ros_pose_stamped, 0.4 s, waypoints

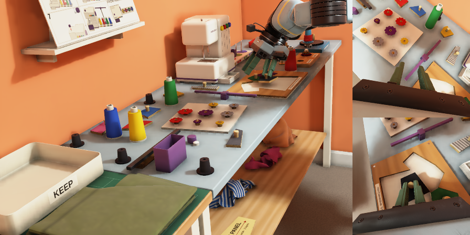R 507 152 54, 18 61 -77, 96 -29 0, 14. L 537 352 126, 55 27 -79, 44 -90 0, 36. Base. Camera 121 1890 551, 40 -85 -35, -92 -39 -10
right_pose: {position: {x: 0.5071, y: 0.1518, z: 0.0538}, orientation: {x: -0.756, y: -0.561, z: -0.272, w: 0.201}}
right_gripper: {position: 0.0144}
left_pose: {position: {x: 0.5371, y: 0.3516, z: 0.1258}, orientation: {x: -0.922, y: -0.215, z: -0.315, w: 0.074}}
left_gripper: {position: 0.0364}
base: {forward: 0.0000, left: 0.0000, turn_left: 0.000}

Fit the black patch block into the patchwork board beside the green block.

right_pose: {position: {x: 0.5081, y: 0.1503, z: 0.0464}, orientation: {x: -0.756, y: -0.561, z: -0.272, w: 0.201}}
right_gripper: {position: 0.0000}
